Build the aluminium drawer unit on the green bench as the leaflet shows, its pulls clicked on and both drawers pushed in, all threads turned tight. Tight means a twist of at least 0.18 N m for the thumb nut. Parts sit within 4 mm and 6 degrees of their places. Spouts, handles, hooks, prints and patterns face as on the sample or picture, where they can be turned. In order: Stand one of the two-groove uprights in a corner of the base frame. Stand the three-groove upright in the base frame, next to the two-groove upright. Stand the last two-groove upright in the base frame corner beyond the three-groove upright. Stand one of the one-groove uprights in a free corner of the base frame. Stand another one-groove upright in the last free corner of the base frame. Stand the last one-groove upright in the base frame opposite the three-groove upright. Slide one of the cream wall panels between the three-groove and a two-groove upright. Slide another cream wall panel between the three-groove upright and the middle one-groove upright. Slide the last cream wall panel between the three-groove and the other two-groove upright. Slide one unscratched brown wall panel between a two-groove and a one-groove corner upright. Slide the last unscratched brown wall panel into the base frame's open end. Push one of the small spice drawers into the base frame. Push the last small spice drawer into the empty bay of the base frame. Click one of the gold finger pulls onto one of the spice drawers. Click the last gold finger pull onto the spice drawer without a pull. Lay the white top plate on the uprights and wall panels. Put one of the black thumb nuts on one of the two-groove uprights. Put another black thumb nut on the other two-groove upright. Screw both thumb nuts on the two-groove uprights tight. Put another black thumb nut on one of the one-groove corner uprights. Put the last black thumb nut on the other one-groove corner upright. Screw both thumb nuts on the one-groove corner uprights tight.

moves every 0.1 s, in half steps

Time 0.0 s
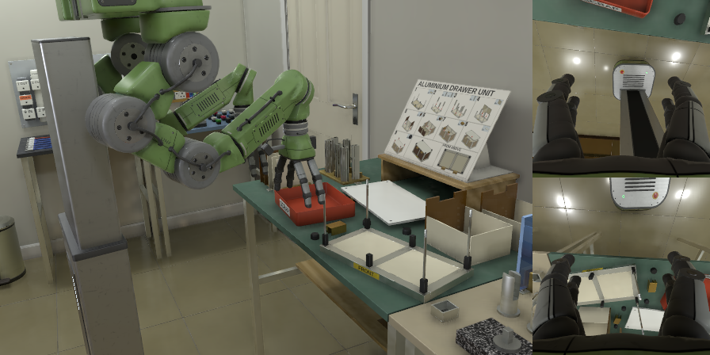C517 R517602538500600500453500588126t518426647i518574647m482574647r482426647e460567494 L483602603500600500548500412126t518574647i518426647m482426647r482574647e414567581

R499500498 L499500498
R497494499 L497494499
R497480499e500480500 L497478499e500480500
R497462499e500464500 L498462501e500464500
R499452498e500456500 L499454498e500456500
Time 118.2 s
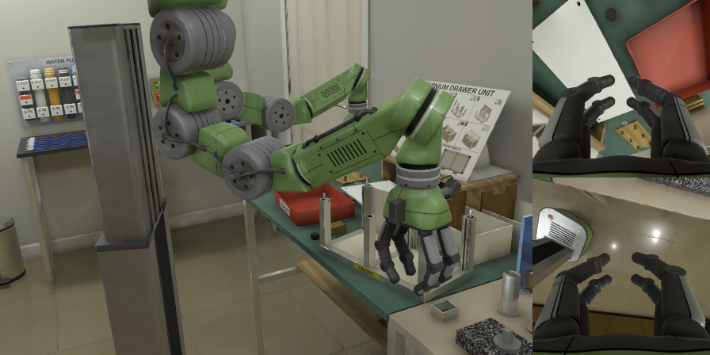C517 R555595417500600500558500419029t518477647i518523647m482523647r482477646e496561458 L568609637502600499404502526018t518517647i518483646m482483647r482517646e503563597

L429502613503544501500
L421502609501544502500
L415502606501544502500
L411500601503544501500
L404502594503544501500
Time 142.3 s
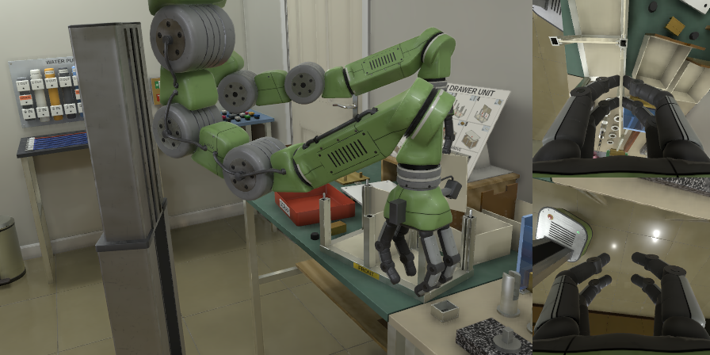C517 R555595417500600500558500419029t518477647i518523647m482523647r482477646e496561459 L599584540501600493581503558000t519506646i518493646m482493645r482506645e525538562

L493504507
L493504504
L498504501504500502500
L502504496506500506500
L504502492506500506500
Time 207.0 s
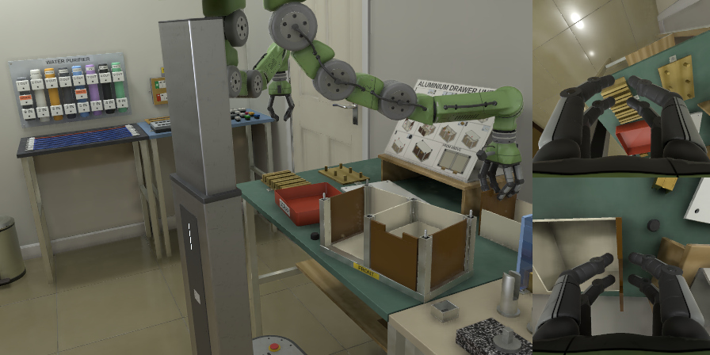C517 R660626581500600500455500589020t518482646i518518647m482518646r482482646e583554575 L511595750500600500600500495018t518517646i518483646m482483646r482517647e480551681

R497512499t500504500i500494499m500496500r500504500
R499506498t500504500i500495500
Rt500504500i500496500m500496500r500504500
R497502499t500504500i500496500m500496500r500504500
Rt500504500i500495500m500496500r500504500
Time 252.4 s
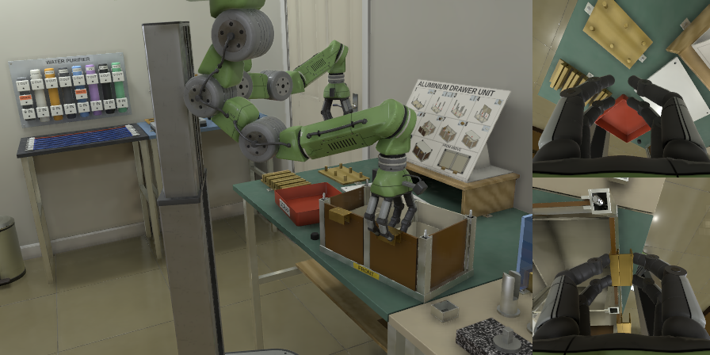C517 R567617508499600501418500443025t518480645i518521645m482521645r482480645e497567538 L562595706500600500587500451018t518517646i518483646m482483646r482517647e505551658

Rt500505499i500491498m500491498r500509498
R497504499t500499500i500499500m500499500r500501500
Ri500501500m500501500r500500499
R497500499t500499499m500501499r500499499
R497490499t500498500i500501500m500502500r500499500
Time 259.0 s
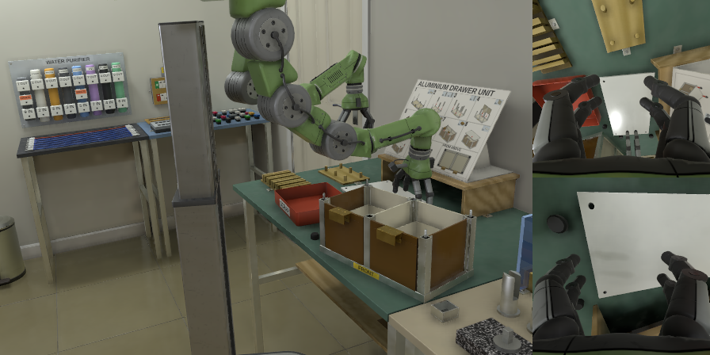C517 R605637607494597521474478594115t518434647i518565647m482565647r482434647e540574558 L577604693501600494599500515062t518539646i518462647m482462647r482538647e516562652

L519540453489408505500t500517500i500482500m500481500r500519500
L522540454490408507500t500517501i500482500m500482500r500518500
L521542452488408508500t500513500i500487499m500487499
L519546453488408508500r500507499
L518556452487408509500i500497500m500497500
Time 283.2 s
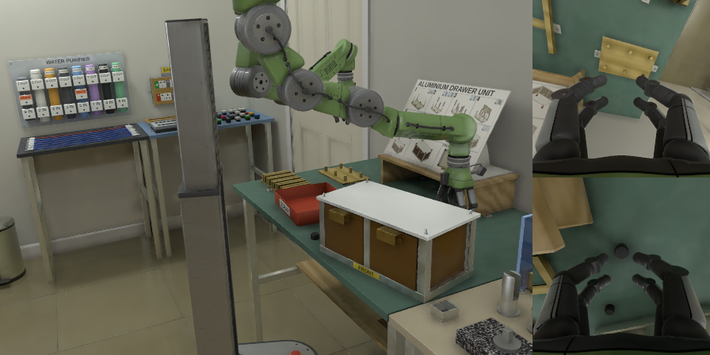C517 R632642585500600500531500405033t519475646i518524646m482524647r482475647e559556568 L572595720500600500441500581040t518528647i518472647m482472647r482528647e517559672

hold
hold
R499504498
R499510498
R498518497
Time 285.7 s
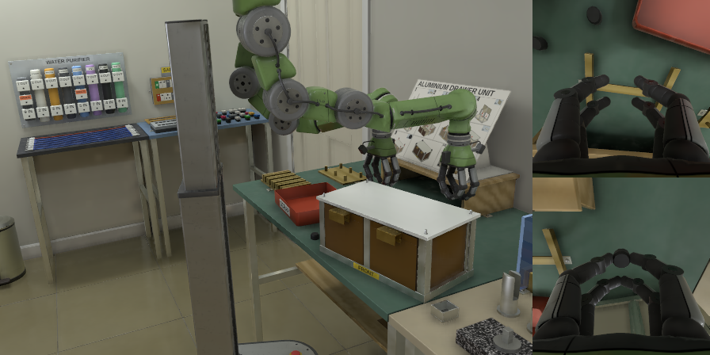C517 R628623577501600500540500408019t519483646i518518646m482505642r482494642e551556563 L585629623500600501448499586034t518525646i518475647m482476646r482525647e512577647

R446428406499546503500t500515494i500477490m500490495r500510495 L448546395497502499500
R442436397499550503500t500514495i500479492m500493497r500508497 L452546414
R440442393499552503500t500513495i500481492m500494497r500506497 L461544439498502501500
R438450390499554503500t500512496i500482494m500495498r500505498 L478536464
R437460388498554501500t500511496i500484494m500497498r500504498 L490528485497502499500
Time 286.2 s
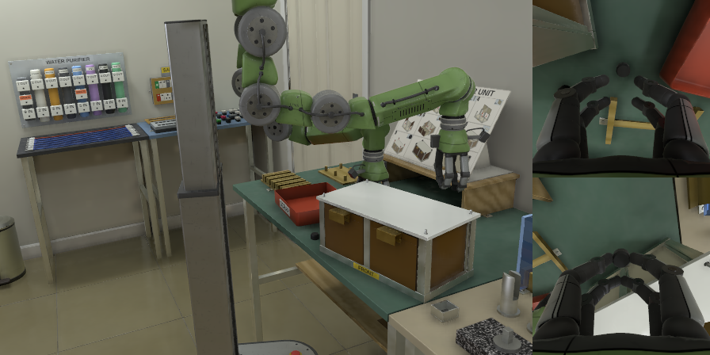C517 R614607551501600501497501400019t519483646i518518646m482505642r482493643e537555553 L575641603500600501450499586034t518525646i518475647m482476646r482525647e510581643

R437468386498556501500t500510496i500485495m500498499r500503499 L496514498
R436474384499558503500i500486495m500499499r500502499
R435476382499558503500t500509497i500487496m500499500r500501500 L498500501
R432478382498558504500
R432478382498558504500
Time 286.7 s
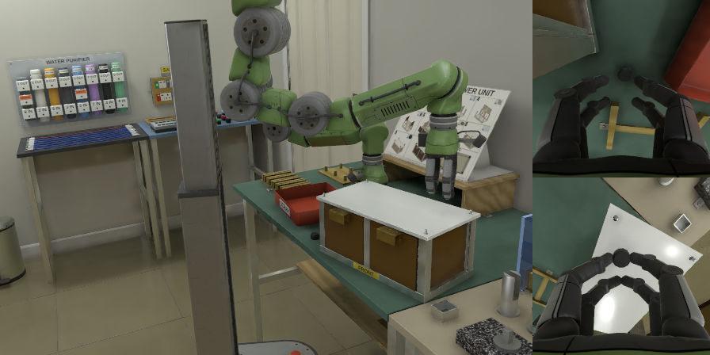C517 R598600521501600501450501414020t519483647i518519647m482507643r482493643e526554545 L575643602500600500450500587034t518525646i518475647m482476646r482525647e509581644

R434478385498556501500r500501499
R443480398498548501500t500508497i500488496m500499500
R452484419498540501500i500489496m500501500r500499500
R467488445498528501500
R479494469498518501500m500500499r500501500
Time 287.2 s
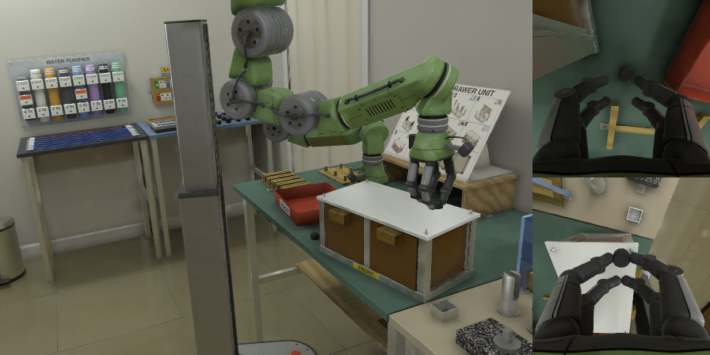C517 R585595499501600500421501438020t519482647i518519647m482507643r482492643e522553539 L575643602500600500450500587034t518525646i518475647m482476646r482525647e509581644

R489496488i501487495m500498499r500502499
R495498496t500509497i501486495m500497499r500503499
R498498501t500510497i501485495m500497499 L497498502
Rt500510496m500497499r500503499
Ri501486495
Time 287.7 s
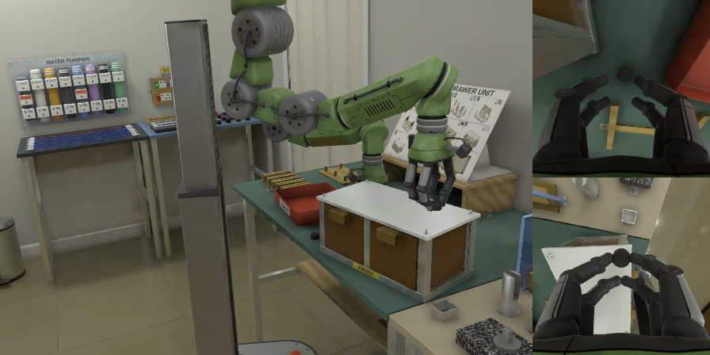C517 R584595496500600500418500442020t519482647i518518646m482506643r482493643e523552539 L575643603500600500450500587034t518525646i518475647m482476646r482525647e509581644

Rt500509497i501487496m500499500r500501500
Ri501488496
Ri501488496
Rt500508497i501488496m500499500r500500499
Ri501489496m500501500r500499500
Rt500507497i501490496 L498500504
R498498504i501489496 L497500507
Rt500509497i501487496m500498500r500502500 L497500507
Rt500511496i501484494m500495498r500505498
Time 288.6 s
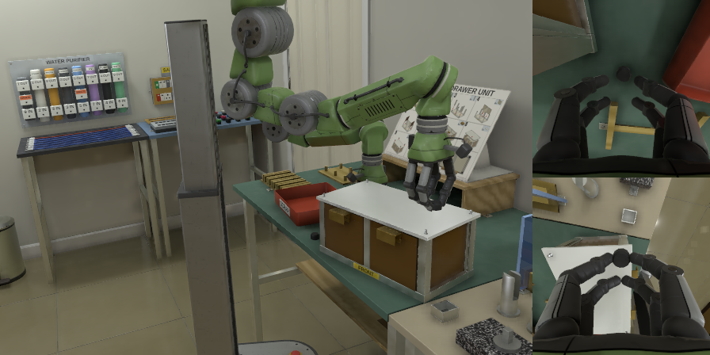C517 R584595496500600500418500442020t519482646i518519646m482507643r482492643e522552539 L575643603500600500450500587034t518525646i518475647m482476646r482525647e509581644

Rt500512495i501482493m500493497r500507497
R497498502t500511496i501483494m500495498r500505498
R498498504i501485495m500497499r500503499
R500494507500496500500t499510497i501485495 L498504504
R505490511500490500500i501486495m500498499r500502499e507502500 L499508506e500500500
R516494520500474500500t500509497i501486495e514506500 L497516507e500498500
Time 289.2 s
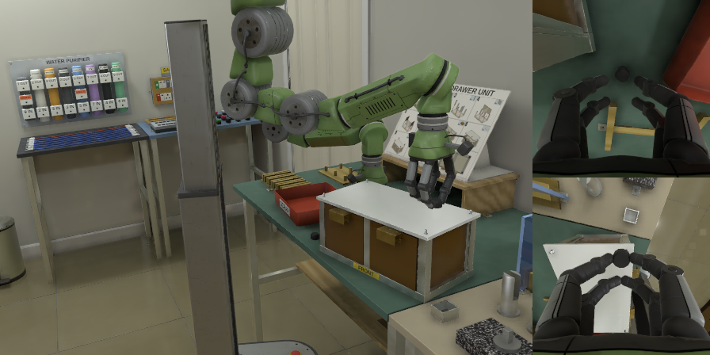C517 R585594498500600500421500438020t518483647i518519646m482506643r482493643e523552539 L575644604500600500450500587034t518525646i518475647m482476646r482525647e509582644

R532500534500456500500t500508497i501488496m500500499r500500499 L497522507
R548512550500436500500t500507497i501489496m500501500r500499500 L498526504
R559524562500422500500i501490497 L498526504500500500500
R562534567500416500500t500509497i501487496m500499500r500501500 L499520503
R560536563502420499500t500511496i501484494m500495498r500505498 L498512501t500498500i500503500m500501500r500497500
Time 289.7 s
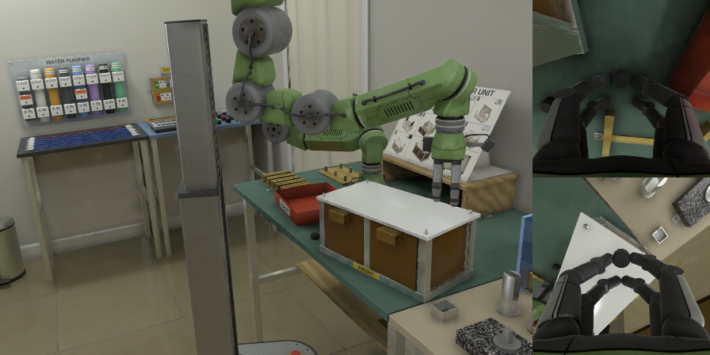C517 R599600511499600500473499404020t518482647i518519646m482507643r482492643e529553541 L575650604500600500450500587034t518525646i518475647m482476646r482525647e509582644

R547532552502434499500t500512495i501483493m500494497r500506497 L497504502500494500500t500496500i500505500m500504500r500495500
R535526537501452497500t500511496i501483494m500495498r500505498 L493502504500486500500t500496500i500505500r500495500
R519518521501472497500i501484494m500497498r500504498 L494502506500480500500t500496500i500505500m500504500r500495500
R507510510501488497500 L494502506500480500500t500496500i500505500m500504500r500495500
R499502506 L496502505500480500500t500496500m500504500
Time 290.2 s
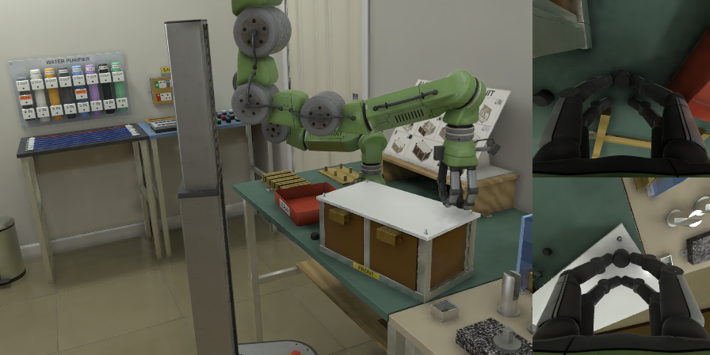C517 R606606518500600500503500400020t518483646i518518646m482506642r482493642e534554543 L574650605500600500439500579023t518520647i518481647m482481646r482517647e508582645

L495502503500480500500t500496499i500507498m500506499r500494498
Rt500512496i500483494m500495499 L495492503t500482492i500526488m500523489r500476488
L495478503t500472485i500540476m500536478r500463477
Rm500495498r500505498 L498454501500498500500i500538478m500529482r500471482
R498498501t500511496i500484494m500496498r500504499 L498430501500496500500t500474488i500537480m500522488r500478488
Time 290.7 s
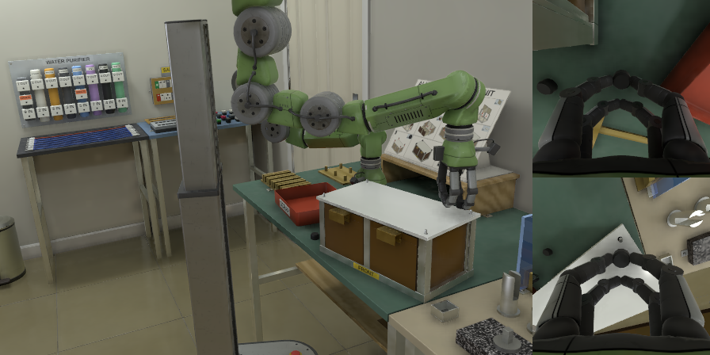C517 R606606518500600500503500400020t518483647i518518646m482506643r482493642e533554543 L574646605500600500433500574019t518517645i518483646m482494641r482504641e508582645

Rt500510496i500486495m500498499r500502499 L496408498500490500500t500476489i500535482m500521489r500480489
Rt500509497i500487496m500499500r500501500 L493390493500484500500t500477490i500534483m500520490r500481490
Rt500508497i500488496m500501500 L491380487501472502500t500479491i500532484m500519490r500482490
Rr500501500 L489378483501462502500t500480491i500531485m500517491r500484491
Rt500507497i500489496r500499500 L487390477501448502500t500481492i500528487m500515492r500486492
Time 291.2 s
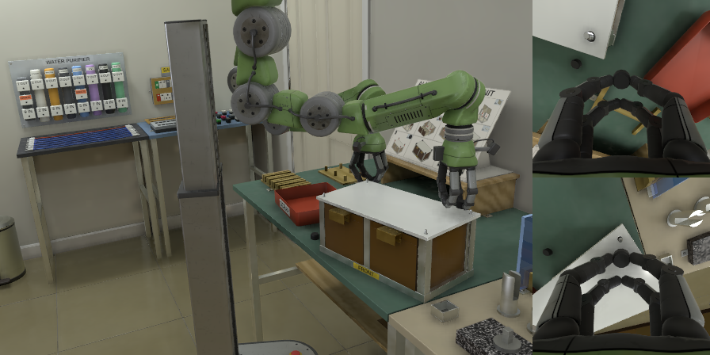C517 R606606518500600500503500400020t518483647i518519646m482507643r482492643e533554543 L572615602500600500418501557019t519517646i518482646m482494642r482504642e510575643

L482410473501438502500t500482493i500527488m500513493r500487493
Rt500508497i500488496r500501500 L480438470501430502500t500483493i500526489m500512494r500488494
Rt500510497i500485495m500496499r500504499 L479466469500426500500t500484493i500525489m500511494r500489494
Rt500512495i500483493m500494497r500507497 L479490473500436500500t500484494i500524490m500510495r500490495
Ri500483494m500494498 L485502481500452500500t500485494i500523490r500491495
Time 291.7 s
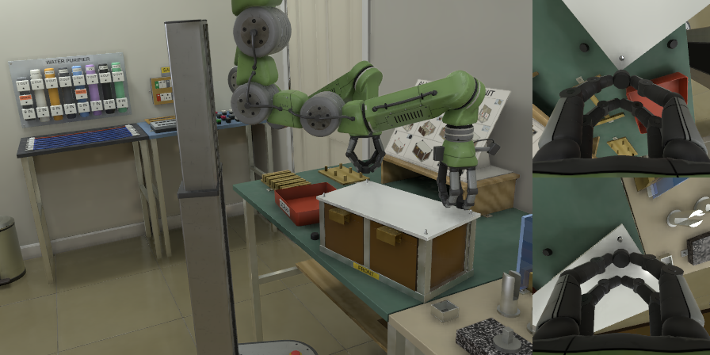C517 R606606518500600500503500400020t518483646i518518646m482506642r482493643e533554543 L568605594500600500400500502020t519518646i518482646m482493642r482504642e512570639

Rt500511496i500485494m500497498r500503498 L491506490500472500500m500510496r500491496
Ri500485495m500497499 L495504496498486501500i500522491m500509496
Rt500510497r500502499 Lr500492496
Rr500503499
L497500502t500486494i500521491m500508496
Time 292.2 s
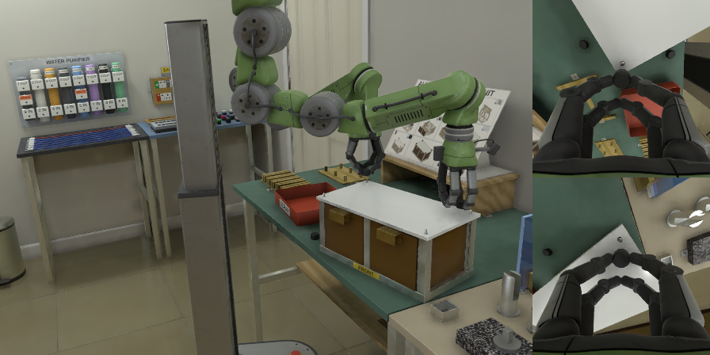C517 R606606518500600500503500400020t518482647i518518646m482506643r482493643e533554543 L567606593500600500400500492020t519518646i518482646m482493643r482505642e512571639

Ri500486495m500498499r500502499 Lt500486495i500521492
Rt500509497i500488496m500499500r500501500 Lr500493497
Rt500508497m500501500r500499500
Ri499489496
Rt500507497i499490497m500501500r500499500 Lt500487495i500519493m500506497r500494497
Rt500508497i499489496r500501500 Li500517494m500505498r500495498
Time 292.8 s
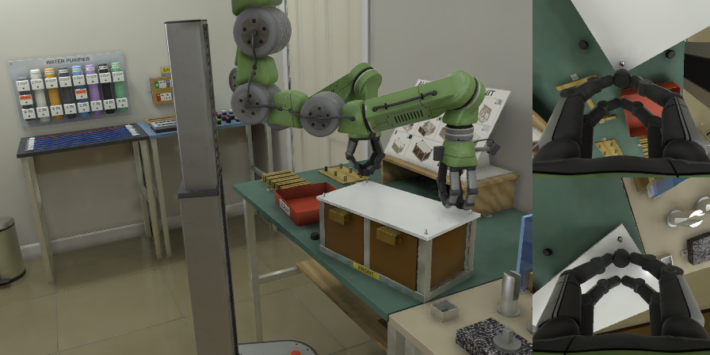C517 R606606518500600500503500400020t518482647i518519646m482507643r482491643e533555543 L567606593500600500400500492020t519518646i518483646m482493643r482505642e512571639

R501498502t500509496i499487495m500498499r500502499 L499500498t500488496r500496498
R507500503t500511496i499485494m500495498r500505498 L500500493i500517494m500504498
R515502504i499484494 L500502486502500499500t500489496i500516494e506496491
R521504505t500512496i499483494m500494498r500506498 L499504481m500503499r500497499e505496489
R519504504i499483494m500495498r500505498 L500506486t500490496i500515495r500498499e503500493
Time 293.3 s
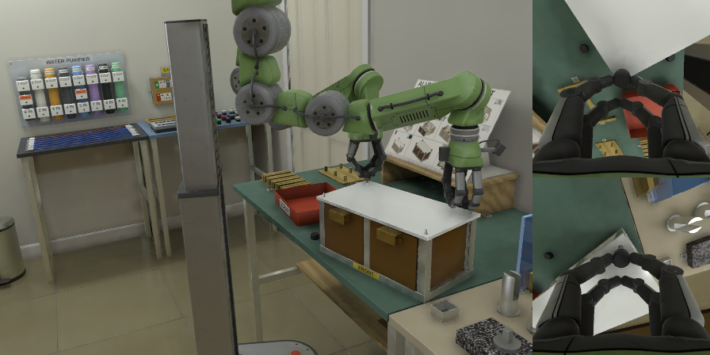C517 R610607518500600500503500400020t518483647i518518646m482506642r482493643e536554542 L567607590500600501400500492020t519518647i518482647m482492643r482505643e513570637

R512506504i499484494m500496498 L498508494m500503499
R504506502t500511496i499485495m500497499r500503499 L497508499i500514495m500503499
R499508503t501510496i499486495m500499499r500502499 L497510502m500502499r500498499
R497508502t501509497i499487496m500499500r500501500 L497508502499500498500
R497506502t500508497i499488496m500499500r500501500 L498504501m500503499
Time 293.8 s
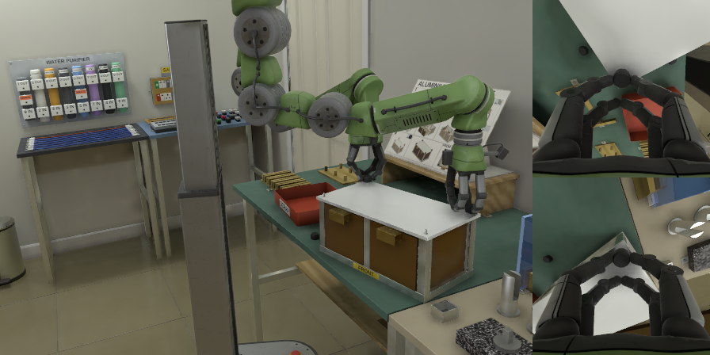C517 R611609518500600500503500400020t519483647i518519647m482506643r482493643e538555542 L567609589500600501400501492020t519518646i518482647m482492643r482505643e513572637

R498504501i499488496m500499500r500500499 Lr500497499
Ri499489496m500501500r500499500 Lt500489496i501515494m500504498
R497500502t500507497i499489496 Li501516494r500496498
Rt500508497i499488496m500499500r500501500
R497500502500502500500t500509497i499485495m500497499r500503499 L498500501500502500500i501515494m500504498
R496500505500520500500t500511496i499483494m500495498r500506498 L501502502500522500500
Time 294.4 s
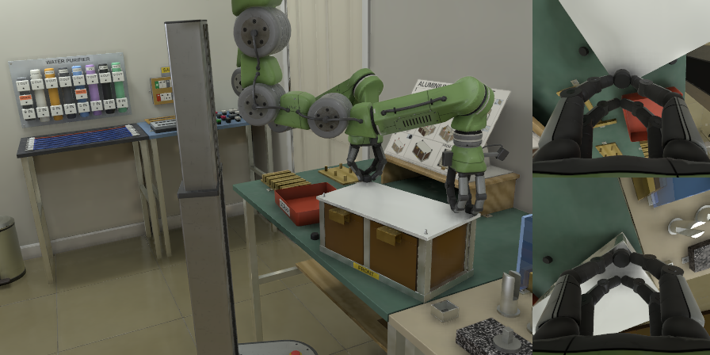C517 R611609518500600500503500400020t519483646i518519646m482507643r482492643e538555542 L568609589500600500400500493020t519519647i518483646m482493643r482505643e513572637

R497500509500548500500i499484494r500505498 L506502501500548500500
R500500514500582500500t500510496i499485494r500503498 L512502499500582500500t500488495i501516494m500505498r500495498
R502500518500608500500i499486495m500497499r500502499 L514502495500608500500i501517494
R507500517500620500500t500509497i499486495m500498499 L516502492500622500500t500487495m500506497
R511500517501624502500t500510497i499485495m500497499 L514502488500626500500i501519493m500507497r500493497
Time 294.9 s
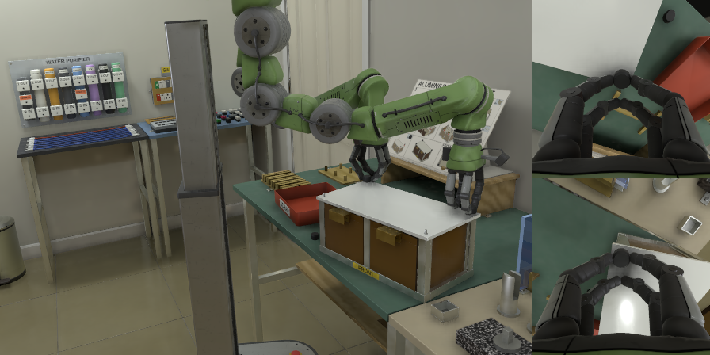C517 R612609521501600500434500425020t519483646i518518646m482506643r482493643e539559543 L571609588500600500422500562020t519518646i518483646m482493643r482505643e514569636

R513500513501626502500i499485495r500503499 L509500484500626500500t500486495i501519493e512474489
R516500509500626500500t500510496i499485495 L505502482502626499500i501519493e509472489
R515500504500626500500i499486495m500498499 L501502480500626500500i501519493e507474488
R516500502500624500500i499487495m500499499r500502499 L495502482500626500500e503478491
R517500496500624500500t500510497i499487496 L490502482500626500500t499487495i501518493r500494497e500476493
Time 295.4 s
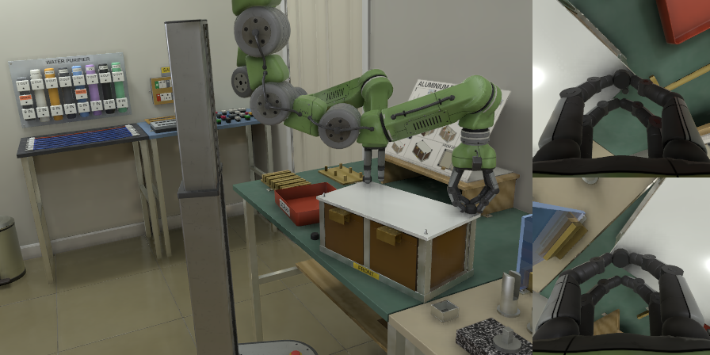C517 R617609523500600500403500526020t519482646i518518646m482506643r482493643e544562543 L573609583500600500522500598019t519518646i518483646m482493643r482505642e516563633

R514500493500624500500t500512496i499486495m500496498r500504498 L487502485500624500500e497478495
R511500488500626500500i499484495m500494498r500505498 L484502487500624500500t500488496i501517494m500506498r500495498
R509500484500626500500i499484494m500495498 L479502490499626498500
R504500485500626500500m500496498r500504498 L478502496499626498500
R500500483499624498500t500511496i499485495r500503499 L477502498500624500500t500489496i501516494m500504498r500496498
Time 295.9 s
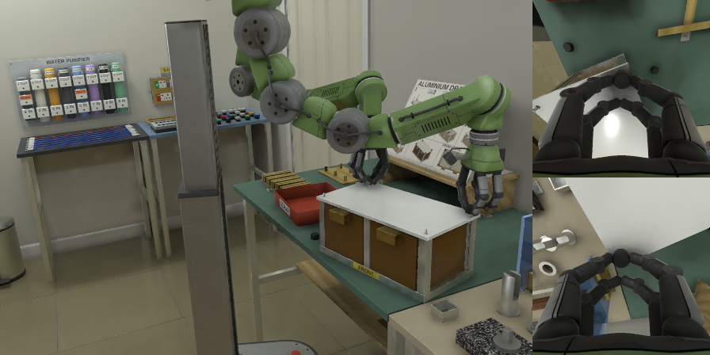C517 R620609519499600500481500598019t519482647i518518646m482506643r482493643e548565540 L569609579500600500597500523020t519518646i518483646m482493643r482505643e514558633

R495500482499624498500i499486495m500498499 L476502504500624500500i501515495m500503498r500497498
R492500484500626500500t500510496r500502499e501506494 L478502510500624500500t500490496i501514495r500498499e486496512
R487500485500626500500e497510492 L480502513500626500500i501514495m500502499
R484500487499624498500e494514494 L482502517500626500500t500489495i501516494m500504498r500496498
R482500491499624498500t500511496i500485495m500497499r500504499 L487502521500626500500t500488495i501518493m500506497r500494497
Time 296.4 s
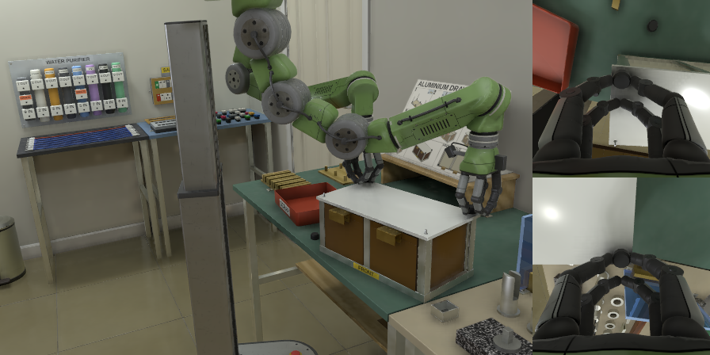C517 R618609514500600500586500552020t519483646i518518646m482506643r482493643e548568538 L563609581500600500555500416020t519518646i518482646m482492643r482505643e510555637

R479500495500626500500t500512496i500483494m500495498r500505498 L491502523500624500500t500487495i501519493m500507497r500493497
R479500497500626500500 L494502523500624500500t500485494i501523491m500510495r500490495
R479500502500624500500t500511496 L500502524500624500500t500484494i501524490m500511495r500489495
R478500507500624500500t500510496i500484494m500497498r500503498 L506502523500626500500i501524490
R481500511500622500500t500508497i500488496m500498499r500502499 L509502520501622502500t500487495i501519493m500509496r500492496
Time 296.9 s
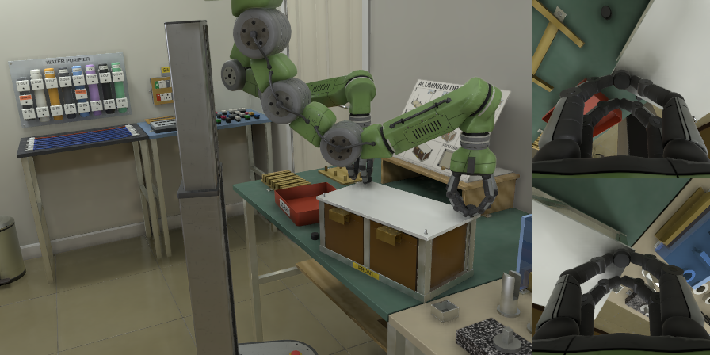C517 R613609515500600500584500446020t519483646i518519646m482506643r482493643e545572539 L563610587500600500449500414019t519518646i518483646m482493642r482504642e508552640

R485500510500602500500t500503499i500495499m500499500r500501500e490506507 L508500516503602501500t500495499i500507498m500503499r500497499
R490500509500574500500t500499500i500499500m500500501r500500501e495496503 L508500509500574500500t500501500i500499500m500499500r500501500e508544497
R495498503498522501500t500499500i500501500m500501500r500499500e498496504 L502500503500524500500i500499500m500499500r500501500e507548496
R501496497500472500500t500498500i500501500m500502500r500498500 L496498498500472500500t500501500i500498500m500498500r500502500
R507492493500428500500t500498500i500502500m500503500r500497500 L490494492500426500500t500502500i500498500m500498500r500502500
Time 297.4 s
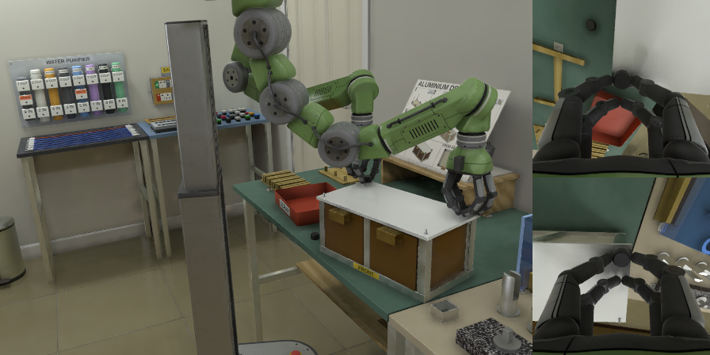C517 R612609515500600500567500426024t519480647i518521647m482508643r482491643e543573539 L564609588500600500429500430024t519520647i518480647m482491643r482507643e509558640

R510496491500400500500t500495500i500504500m500507501r500493501 L489496488500400500500t500505500i500495500m500493501r500507501
R514496493500386500500t500495500i500505500m500512502r500489502 L490498485500388500500t500506499m500490502r500513502
R515496497500384500500i500503500m500512502r500489502 L494500485500384500500t500503500i500497500m500489503r500514503
R516498502500384500500t500499500i500500499m500509502r500491502 L499498484499384498500t500499500m500492502
R515498504499386498500m500506501 L502498484499384498500m500495502r500506502
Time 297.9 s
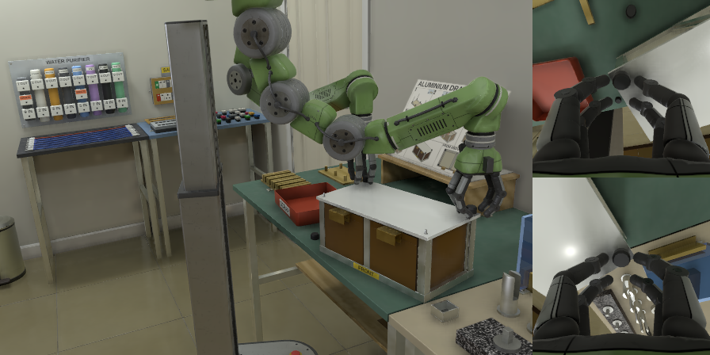C517 R616609514499600500598501518033t519475647i518525646m482521646r482478646e546568538 L563609583500600500521500402033t519524646i518476647m482479646r482521646e510563637

R514498507499386498500i500499500r500497501 L504500485500384500500t500499500m500497501
R512498511500384500500m500502501e508478502 L505500487500384500500
R510498515500384500500e509478503 L509498489500384500500r500502500
R508496516500384500500r500499500e504482507 L513498491500384500500m500499500
R503498519500384500500e502486506 L515500497500384500500r500501500
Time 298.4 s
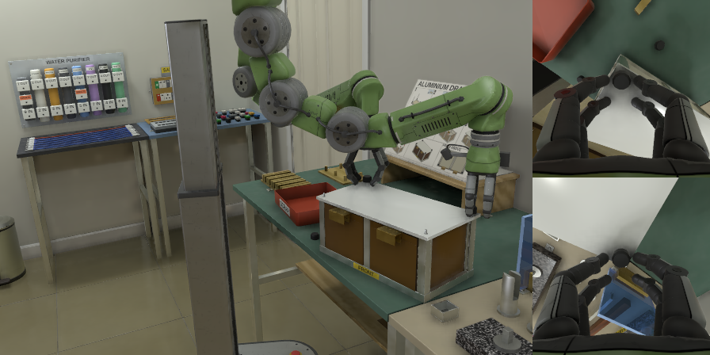C517 R620609516500600500535500594032t519476647i518524647m482524647r482476647e548564539 L566609580500600500595500469032t519524646i518476647m482476647r482524646e514567633

R502496521500384500500e498484508 L517498500499384498500
R497498521500386500500 L515498504499384498500
R495498521500384500500e498496504 L513498505500386500500e513504494
R489498519500384500500e498504504 L514500510500386500500e509496499
R487498516500384500500e496506505 L513500513500384500500e506496501
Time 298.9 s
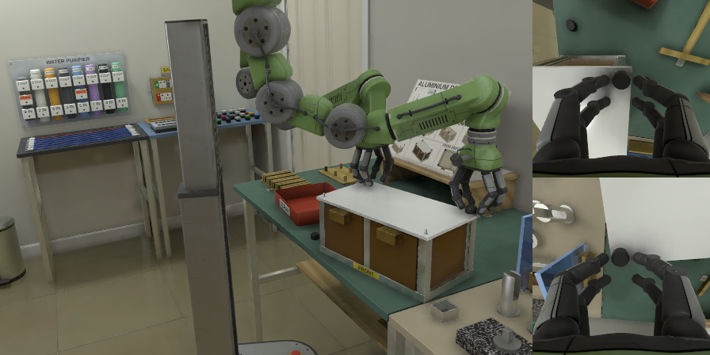C517 R619609521499600500446500584032t519476647i518524647m482524647r482476647e547562541 L570609580500600500582500557032t519524646i518476647m482476647r482524646e517569631

R483498514500384500500e495506503 L510500518500384500500e505500504
R481498511500384500500e495506503 L505498518499384498500e502502506
R480498506502384499500e494506502 L501498519499384498500e498500508
R479498505502384499500e493506500 L499498520500384500500e497500509
R480498499499384498500e493506500 L496498519500384500500e494498509
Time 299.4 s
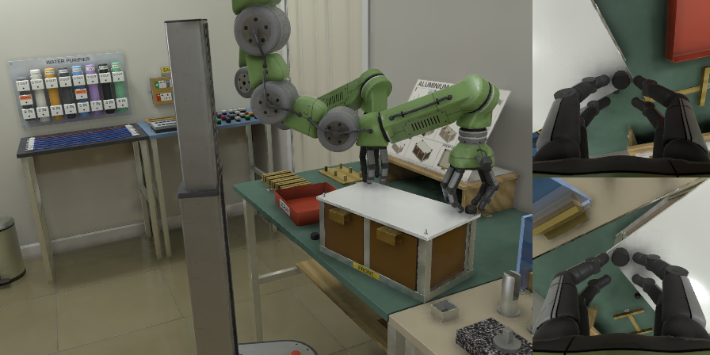C517 R615609523500600500401500486032t519476647i518524647m482524647r482476647e543564543 L572609585500600500482500598032t519524646i518476647m482476647r482524646e517570633

R481498496499384498500 L493500519500384500500
R481498493500384500500 L490500517500384500500
R482500491500386500500 L484500516500384500500
R487500487500384500500 L483498511500384500500
R490500485500386500500t500502500i500498500m500498500r500502500 L481500508500388500500t500498500i500502500m500502500r500498500
